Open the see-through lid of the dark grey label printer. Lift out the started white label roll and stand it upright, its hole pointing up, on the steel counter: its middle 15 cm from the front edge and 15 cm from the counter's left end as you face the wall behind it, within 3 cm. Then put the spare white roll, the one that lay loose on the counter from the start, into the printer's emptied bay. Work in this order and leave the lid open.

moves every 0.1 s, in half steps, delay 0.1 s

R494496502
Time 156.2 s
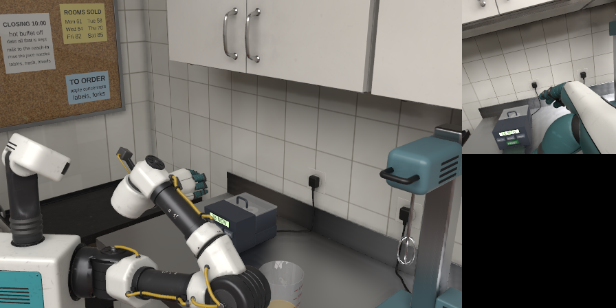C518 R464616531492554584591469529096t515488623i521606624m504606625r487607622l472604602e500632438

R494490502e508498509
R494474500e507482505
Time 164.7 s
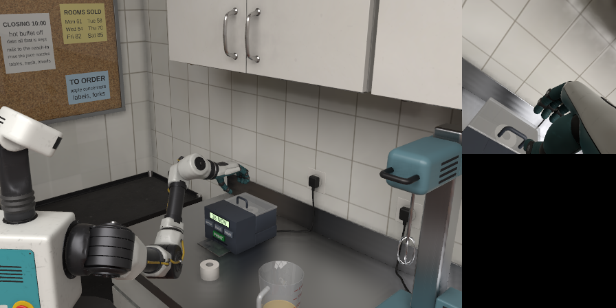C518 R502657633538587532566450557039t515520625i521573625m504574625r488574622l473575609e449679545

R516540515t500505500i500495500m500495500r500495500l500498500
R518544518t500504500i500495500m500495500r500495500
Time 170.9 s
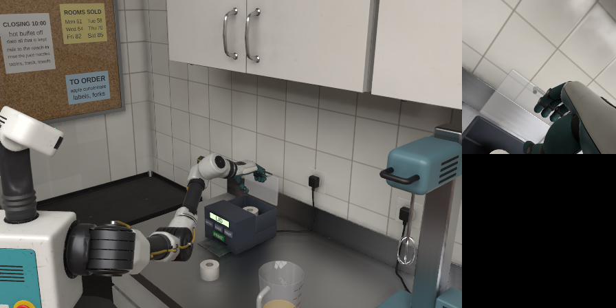C518 R518661647538587532566450557045t515516624i521577626m505577625r487577622l473579609e456666550

hold
Rm500500499
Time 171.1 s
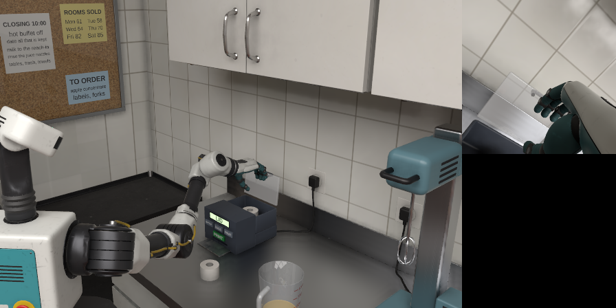C518 R518660648538587533566450556045t515516624i521577626m504577626r487577622l473579609e456665551

hold
hold
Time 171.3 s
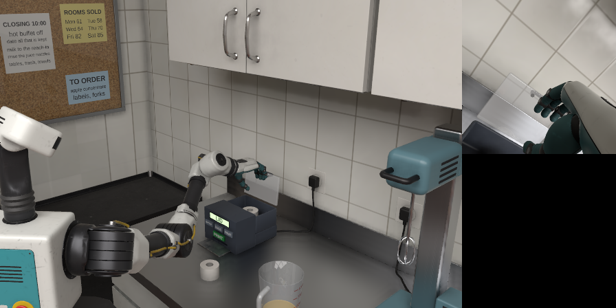C518 R518660648538587533566450556045t515516624i521577626m504577626r487577622l473579609e456665551

R491496492499496498500
R483496483496490495500t500494500i500506500m499507500r500506500l500506500
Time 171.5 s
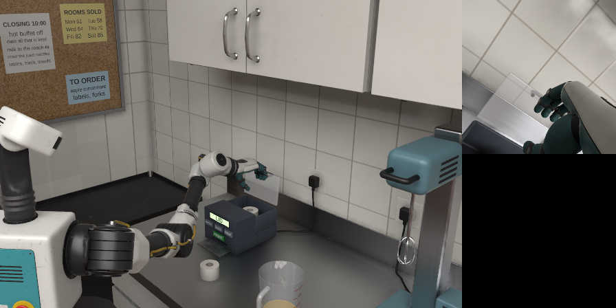C518 R518660648538587533566450556045t515516624i521577626m504577625r487577622l473579609e456665551

R473496475491480492500t500483500i500518500m500518500r500517500l500517497
R470498471487470490500t500483500i500518500m500517500r500517500l500516497
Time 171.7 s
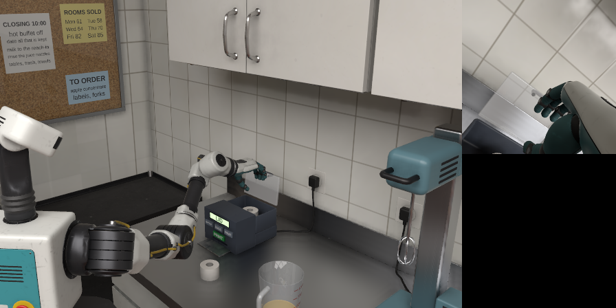C518 R517660647538586533563450559047t515516624i521578626m504578625r487578622l473580610e456667550

R472500474484464487500r500513499
R480504480483462486500
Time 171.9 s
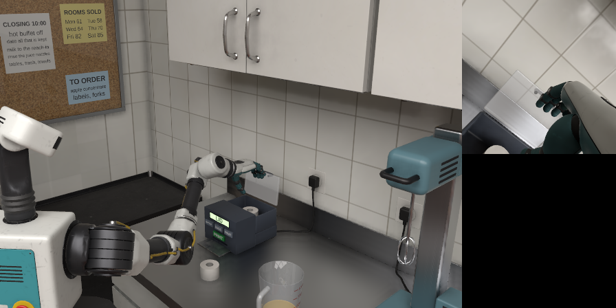C518 R514660644538587533556450566073t514503624i521592626m504591625r487591622l472594607e457670548

R487506485483462486500
R491506489484462487500
